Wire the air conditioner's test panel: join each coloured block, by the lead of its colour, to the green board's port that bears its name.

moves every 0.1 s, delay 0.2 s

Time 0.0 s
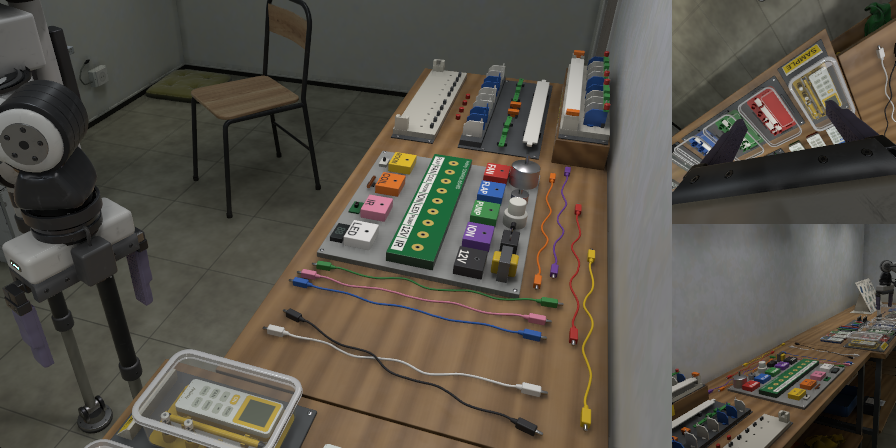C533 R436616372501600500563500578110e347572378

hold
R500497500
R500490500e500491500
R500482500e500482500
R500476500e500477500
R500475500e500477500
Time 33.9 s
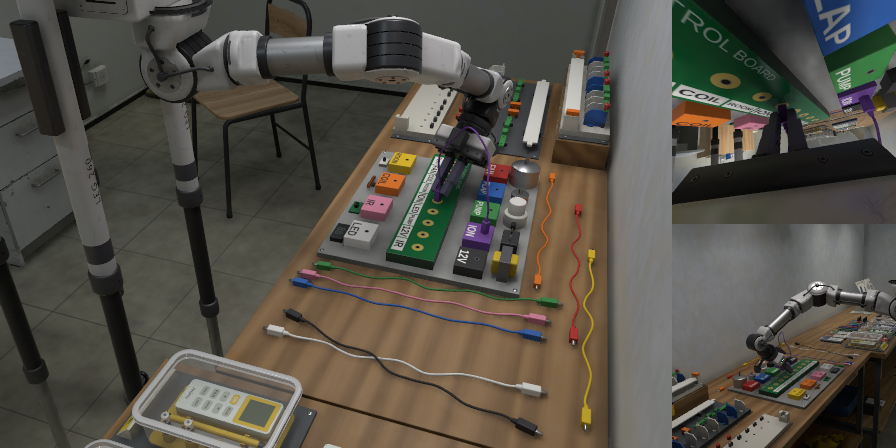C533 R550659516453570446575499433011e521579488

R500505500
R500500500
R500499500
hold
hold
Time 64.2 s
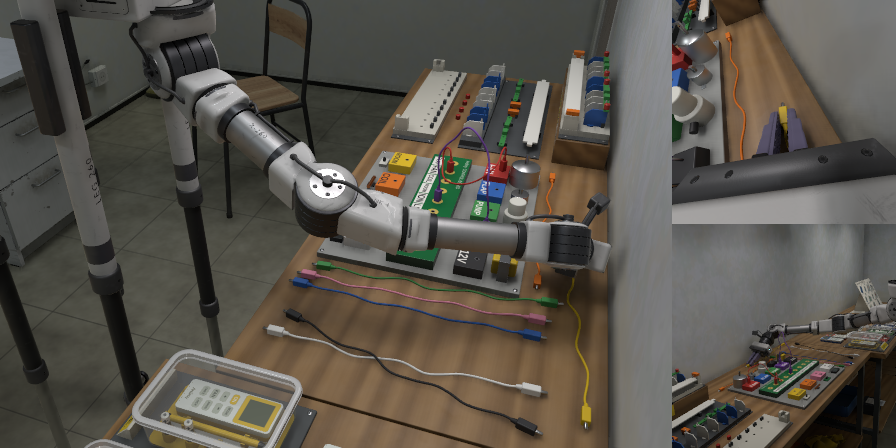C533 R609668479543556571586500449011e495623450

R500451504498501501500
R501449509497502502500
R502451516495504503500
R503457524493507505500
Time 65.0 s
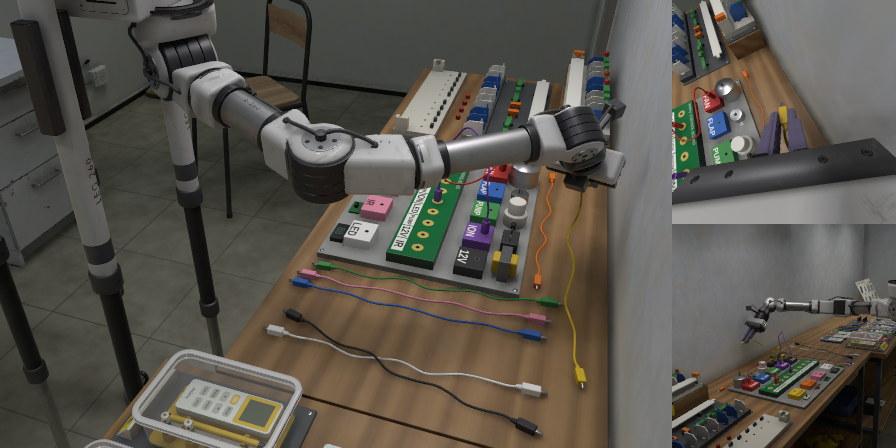C533 R610635487544566561581500441011e495601442

R503499544487512512500
R502500544488513513500
R501500545488513513500
R499500546489513513500
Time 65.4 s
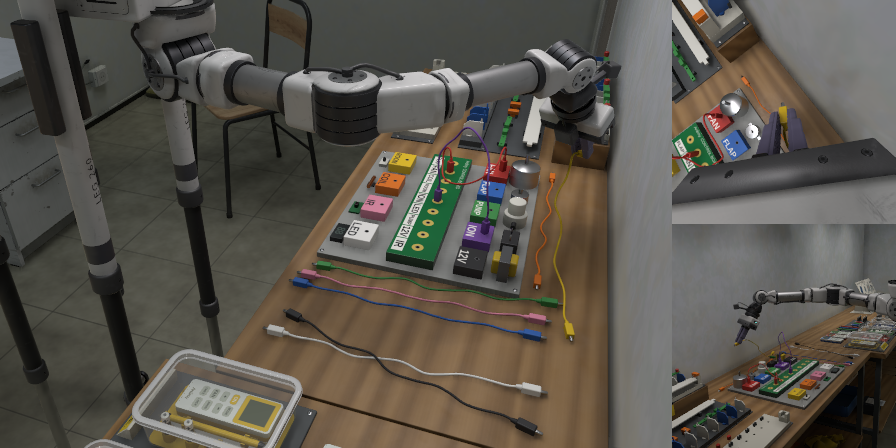C533 R612631508540584537569499428011e505585452

R495499545489513514500
R488500543490513515500
R481499540490513515500
R469500528491513516500
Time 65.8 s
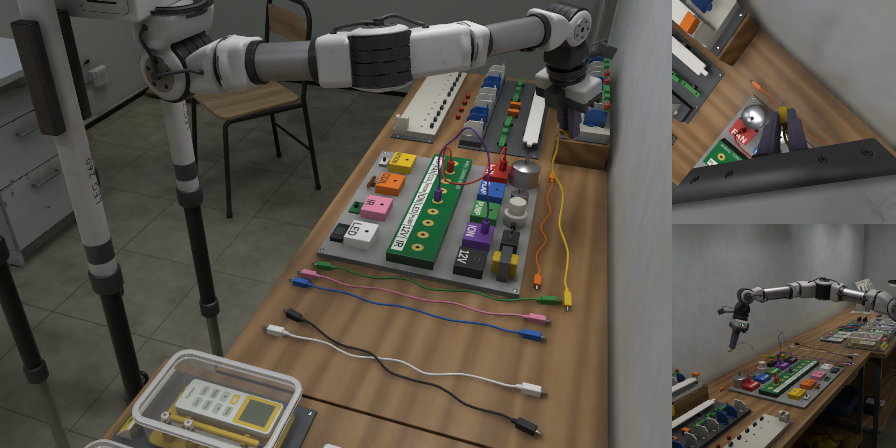C533 R611631528526595516554499416011e517576476

R458499515492514518500
R451500499493514519500
R450500489493514519500
R450500483495514519500
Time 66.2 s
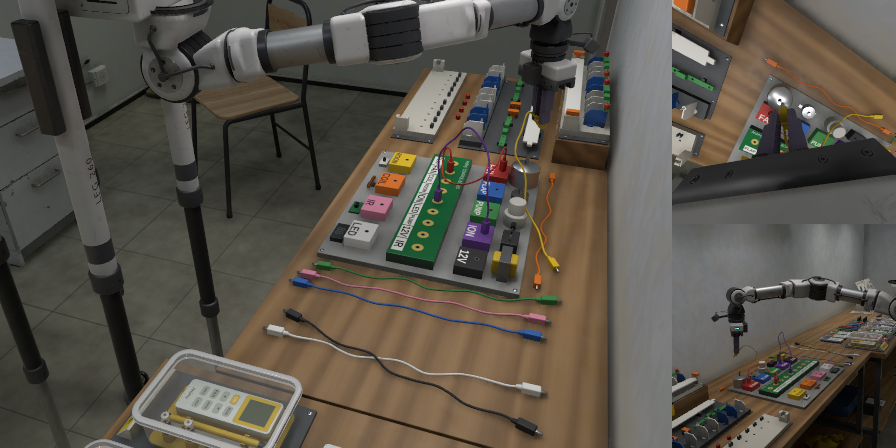C533 R599631540504600500536499407011e521573492

R451500480496513520500
R452500478497513520500
R452500478498514520500
R452501478499514520500
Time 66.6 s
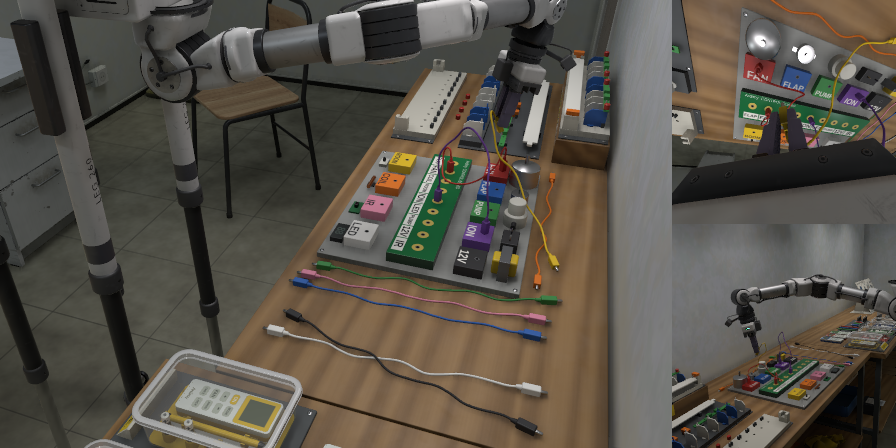C533 R580631536480598494519498402011e519571486

R455505479500512519500e489503470
R468523484501509514500e493506479
R481540491501506508500e498515488
R492539496
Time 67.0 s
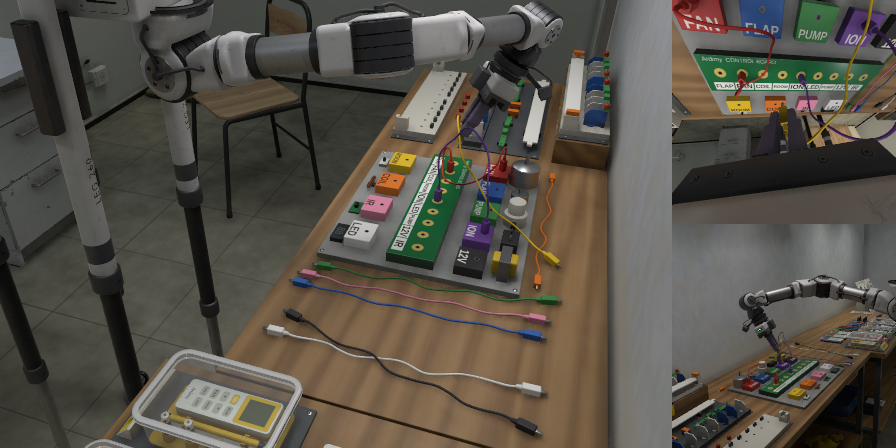C533 R558632526449586499498498400011e515573474

R497527499
R499513500500500500500
hold
hold
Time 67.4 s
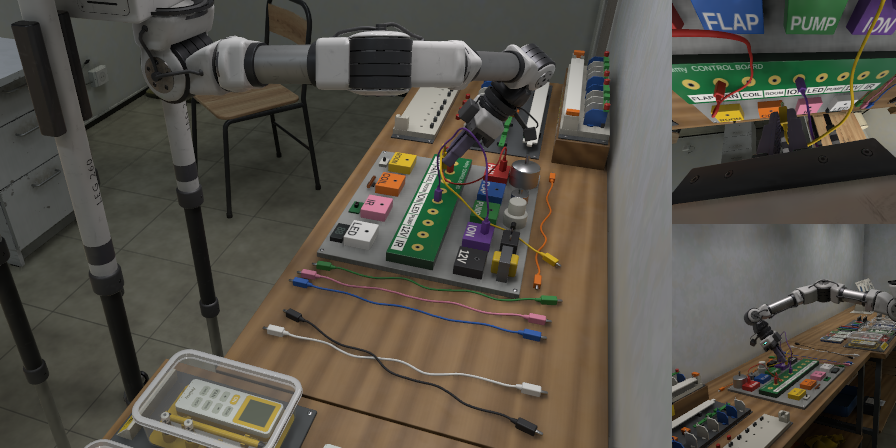C533 R553645524443582503493498400011e515579470

hold
R502509502
R503519505
R502521504
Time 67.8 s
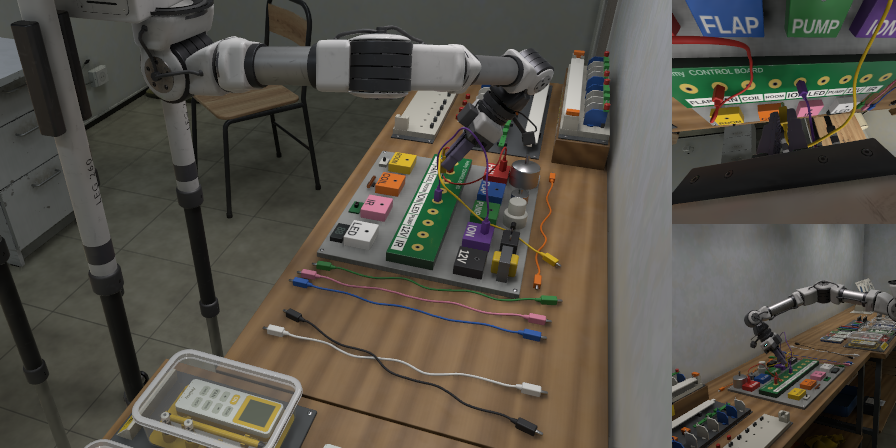C533 R553647524443582503493498400011e515579471

R501515502
R500510500
R500507500
R500506500
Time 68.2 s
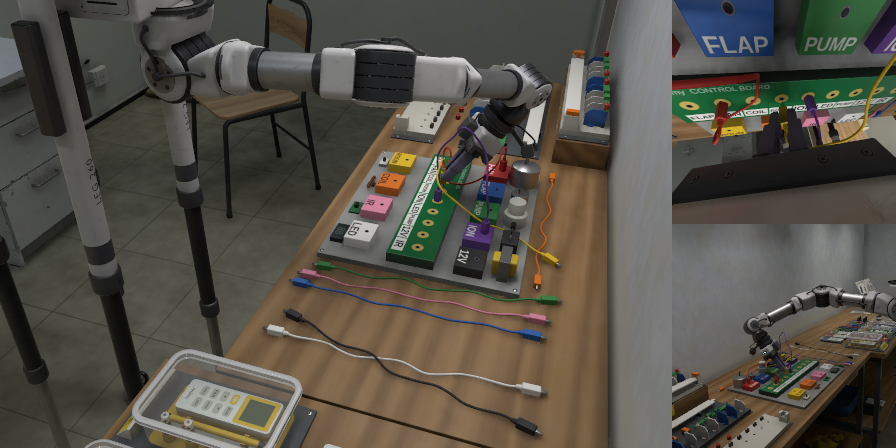C533 R554654525443582503493498400011e517584473

R500506500
R500507500
R500510500
R501512500
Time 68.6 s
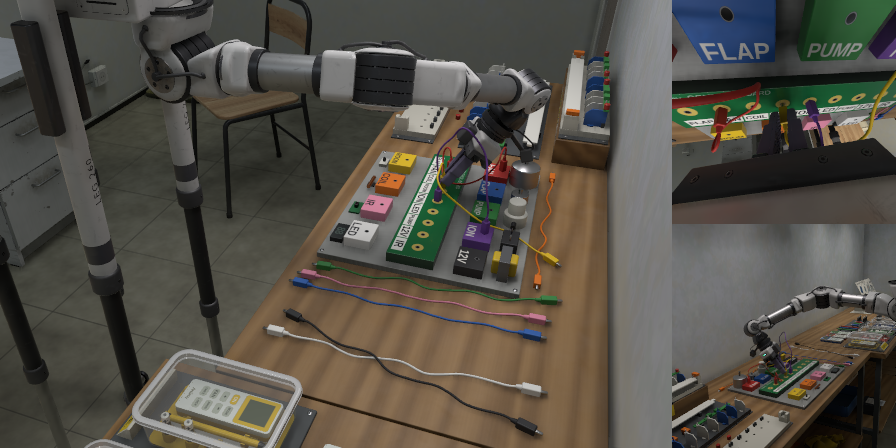C533 R554657525443582503493498400011e517585473

R500514500
R500511500
hold
hold
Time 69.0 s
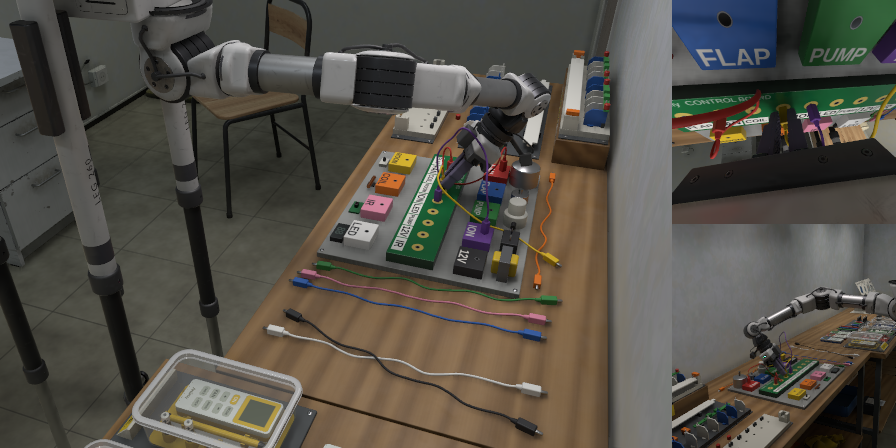C533 R554659525442582503493498400011e517587474

R501505499
R501500499
R501499499
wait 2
R501499499500500499511
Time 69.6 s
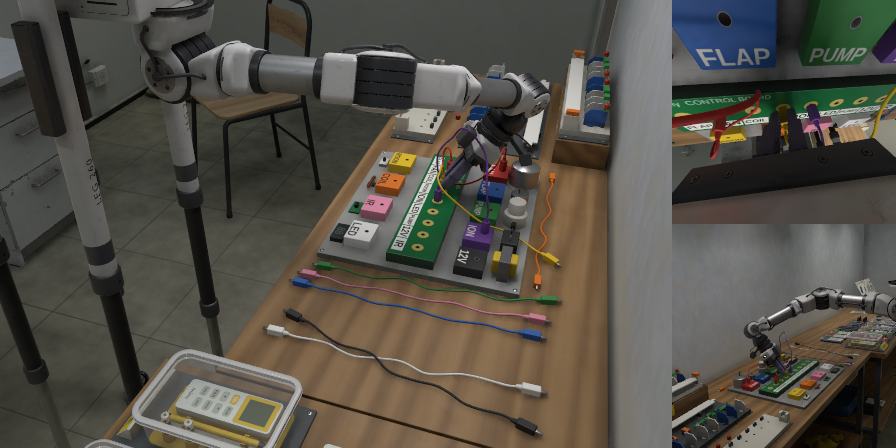C533 R554659525442582503493498400011e517586473

hold
R501499499500500500500
hold
R503493500
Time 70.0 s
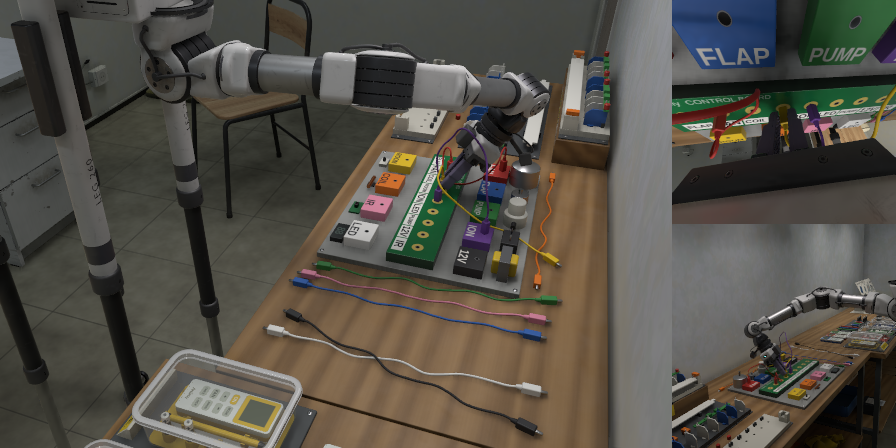C533 R554659525443582503493499400019e517586473

R507481500
R513466498500501498500
R518455494500502495500
R521458487499505489500
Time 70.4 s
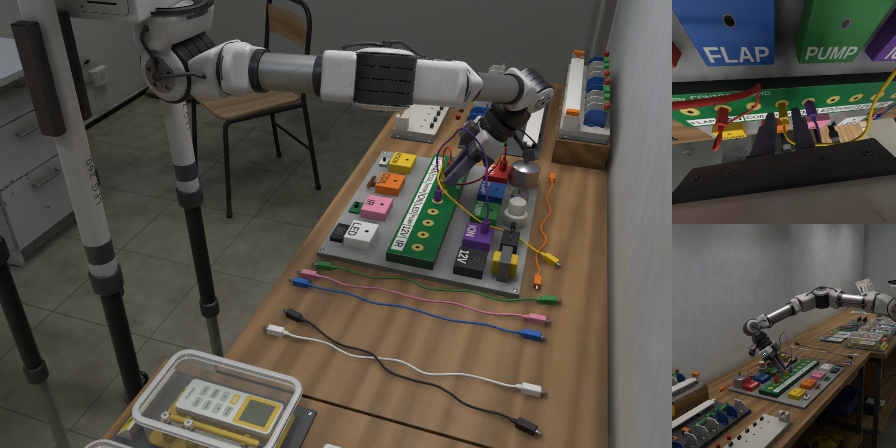C533 R555655525443582503493499400022e517584474

R521474479498508481500
R521489473497511476516
R521497470496512474500
R522500470495512474500
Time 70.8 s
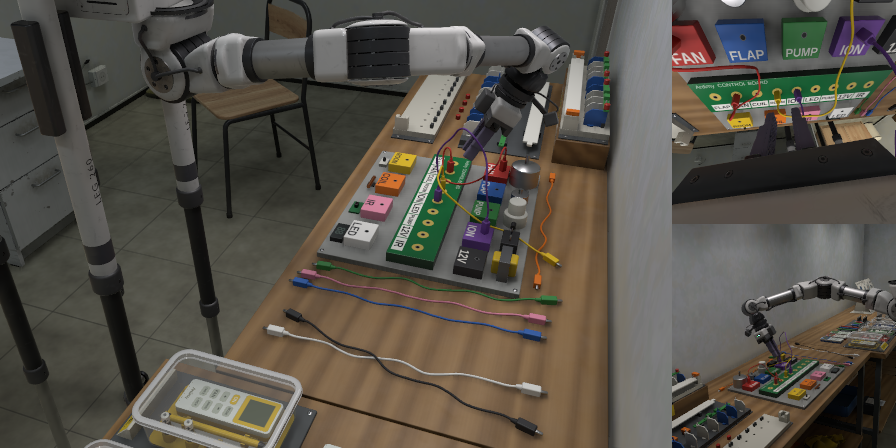C533 R564639519458591505485499401022e513573469

R521501471493512474500e476483473
R521501471492512475500e479492475
R522500470491512475500e482500477
R522500470489512475500e485500483
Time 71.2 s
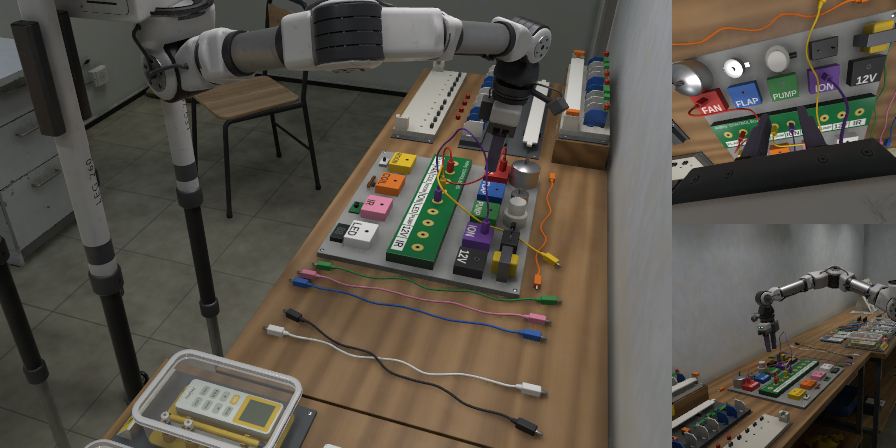C533 R573638507496600501467500406038e502563456

R521500470488512476500e489503487
R521501470487512476500e494501493
R521503470486512477500
R518515475487510481500
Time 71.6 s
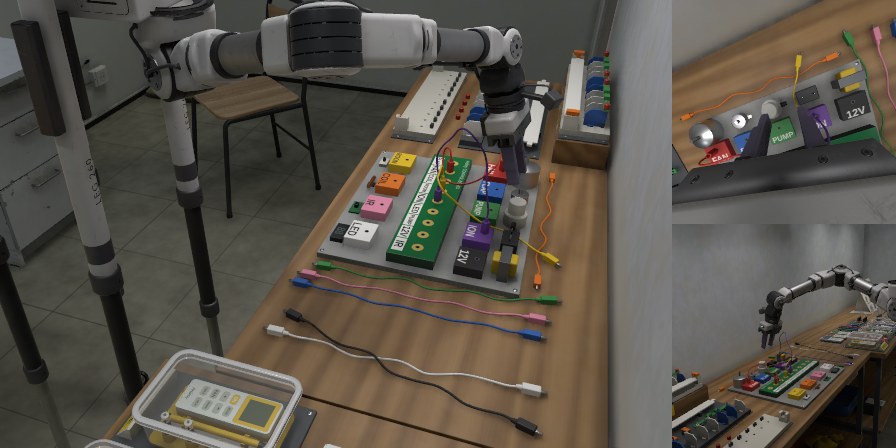C533 R582638493530594483451500413038e496563448

R513536483491507487500
R507545490495504493500
R503537496498502497500
R500521499
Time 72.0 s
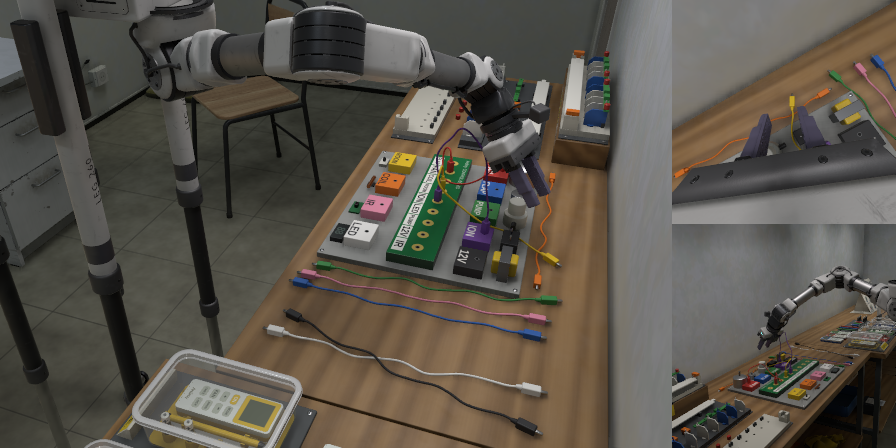C533 R589643484549579463439501421038e498566449

R499508500
hold
hold
R500500500499500500484
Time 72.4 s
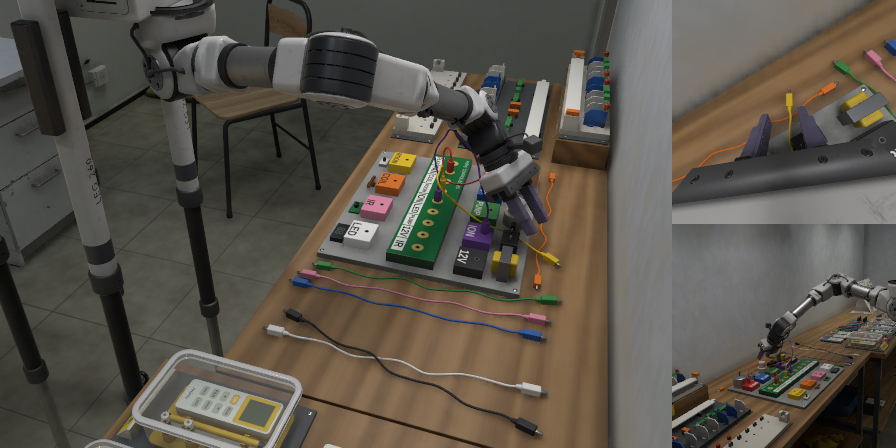C533 R590656482551576460437501422038e501573449

hold
R500500500500500500500
hold
hold
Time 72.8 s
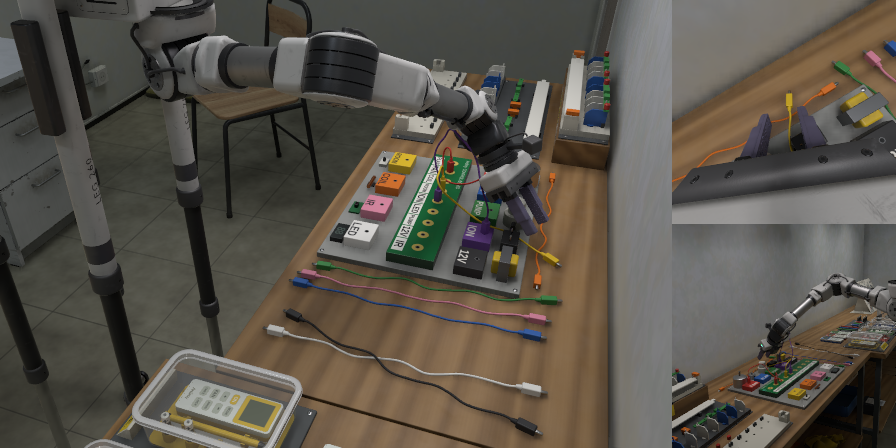C533 R590656482551576459437501422038e501573450

hold
R501502499501501501500
R504506495502503502500
R508510490503506503500
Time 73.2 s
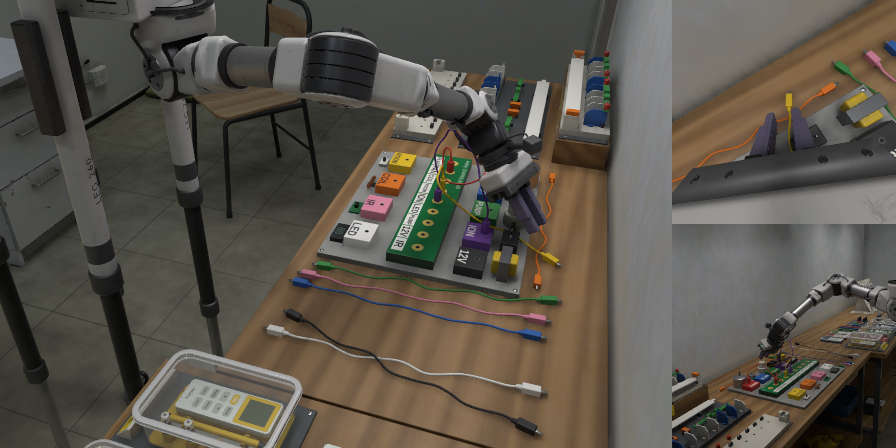C533 R590656482551576459437501422022e501573449

R511512486504509505500
R511516486504509506500
R509520489504507504500
R505521493502505502500
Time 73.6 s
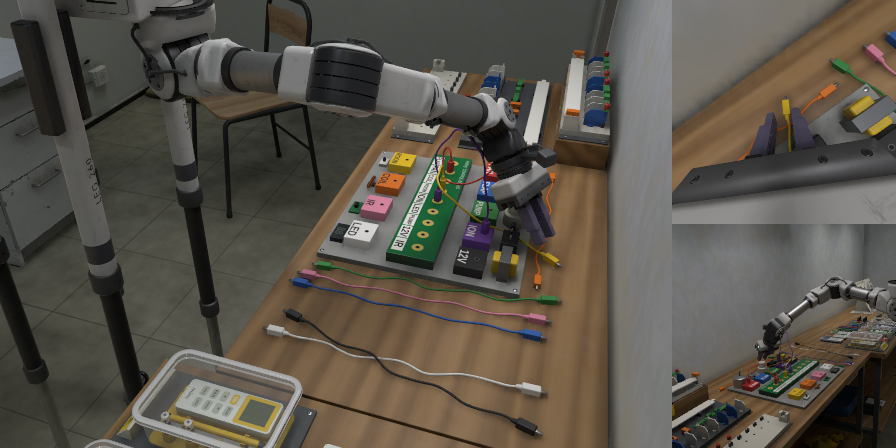C533 R593661477542581459429501429022e502577450

R502517497
R500510500
hold
hold
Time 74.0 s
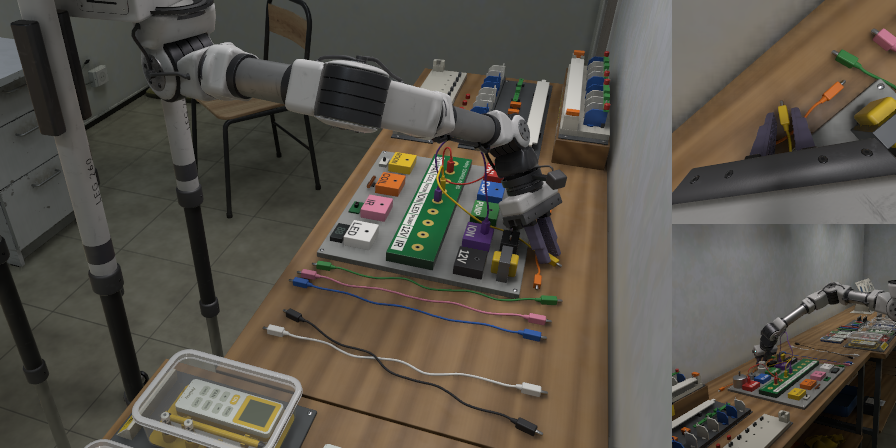C533 R595669474537583459425500434022e505583452

R500502500501500501478
hold
R500502500500500500500
hold
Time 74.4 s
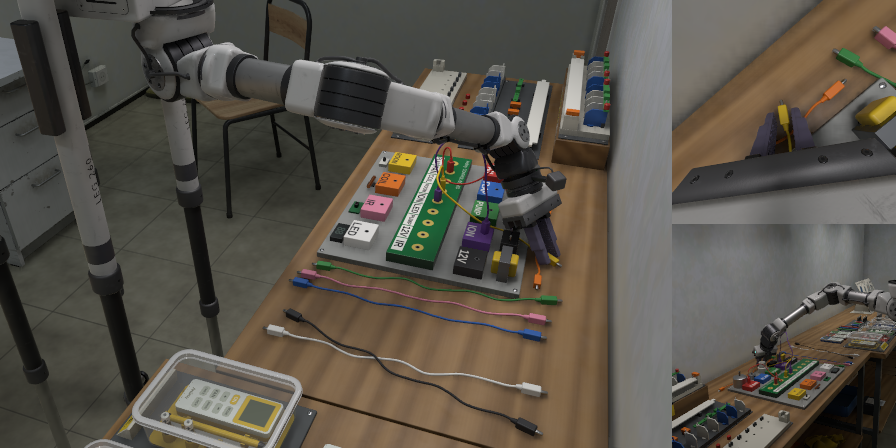C533 R595669474537583459425501434022e505584452

hold
hold
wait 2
R499489499
R499474500
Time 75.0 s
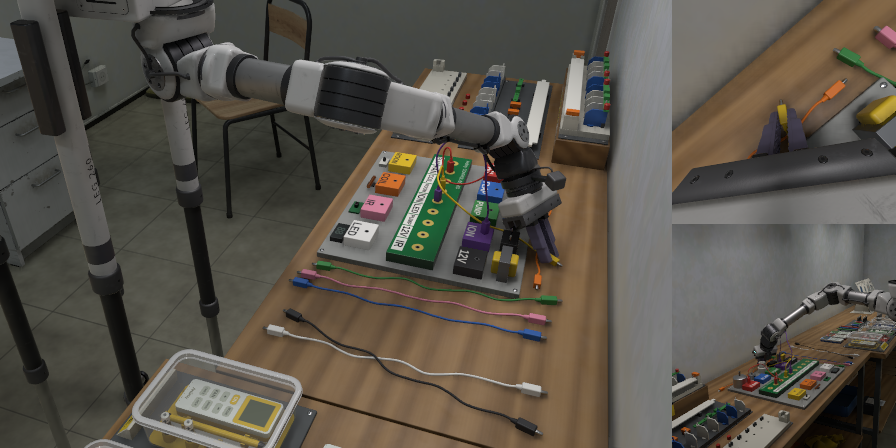C533 R595669475537583459425501434011e505584453

R500458501501499501500
R498450503501499502500e492469498
R494448509503497503500
R490451517506495505500
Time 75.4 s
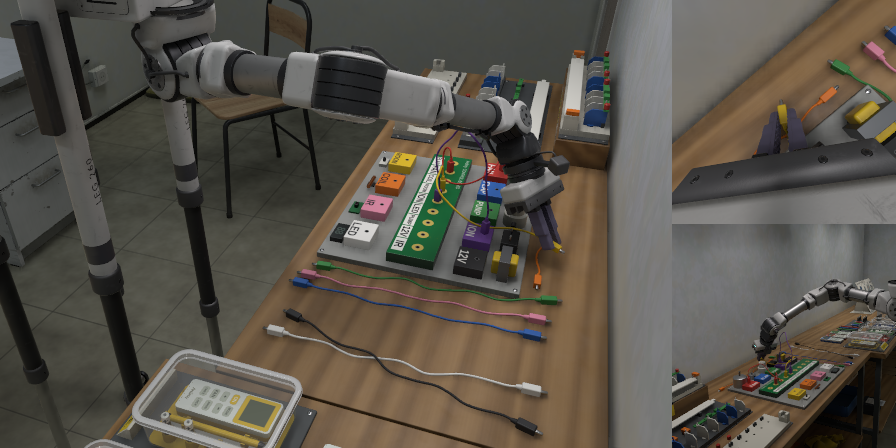C533 R595662475537583459425501433011e503578451

R484457523508492509500
R480465529510490512500
R476476536511488514500
R473487540512486516500
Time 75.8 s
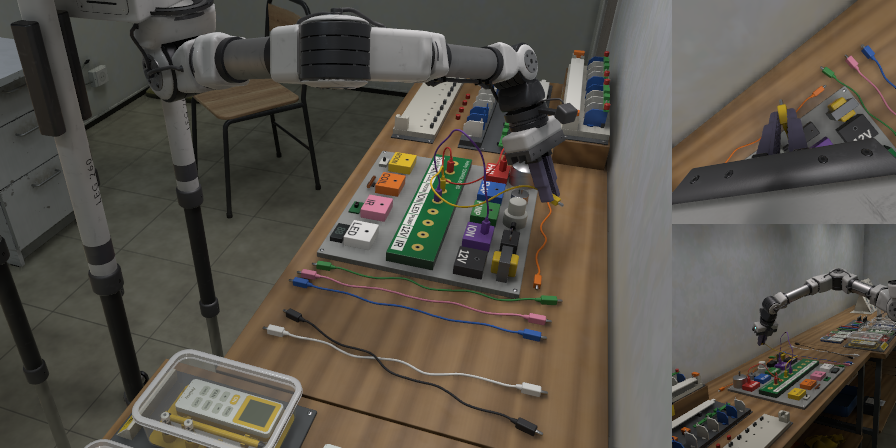C533 R591638481533589469431501428011e499566450

R471495541511486517500
R471500541511486518500
R471501542510486518500
R472501542509486519500
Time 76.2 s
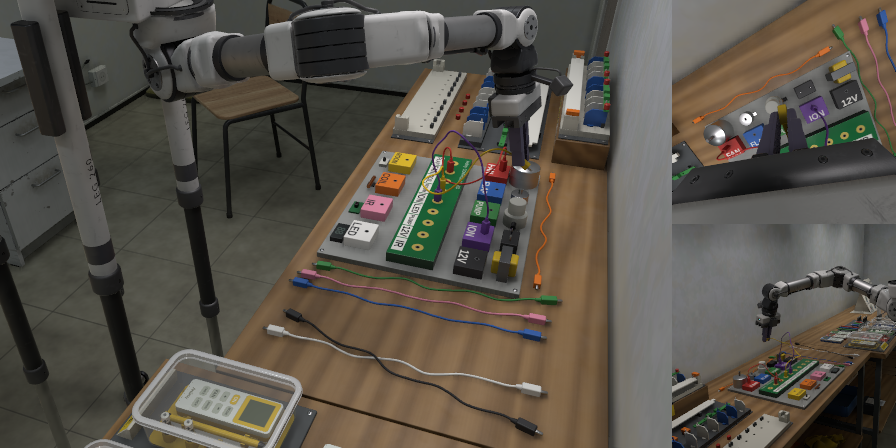C533 R579631498517598489446500416011e498565450

R472500541507486519500
R471500541506485519500
R471500540505486520500
R472500540505486520500
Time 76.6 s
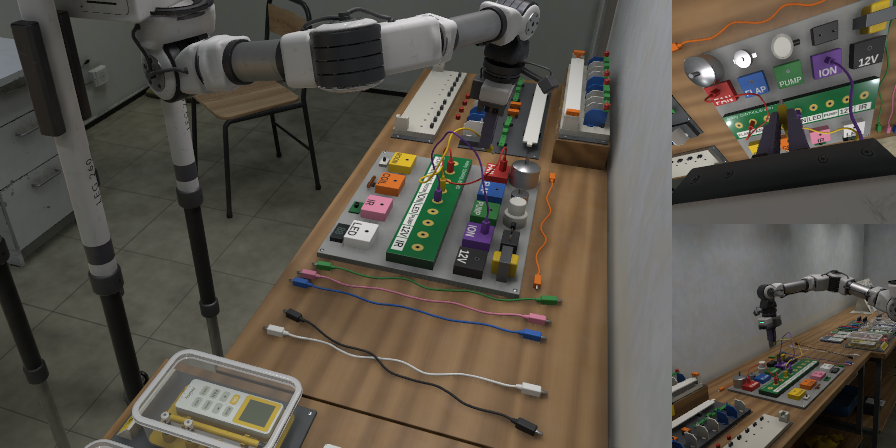C533 R569631514493600503463500407011e505570455

R472500540504486520500
R472500539502486520500e519507538
R472500538500486520500e517496544
R473499538500487519500e516494548
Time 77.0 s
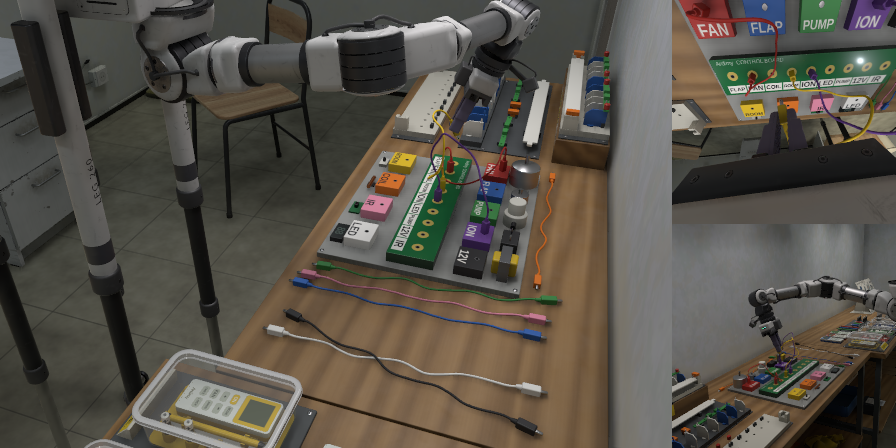C533 R557631531464593506484500401011e513576468

R473501538499487519500e513496551
R475507536498488518500e510500552
R481523526498491513500e508510541
R488538515499494508500
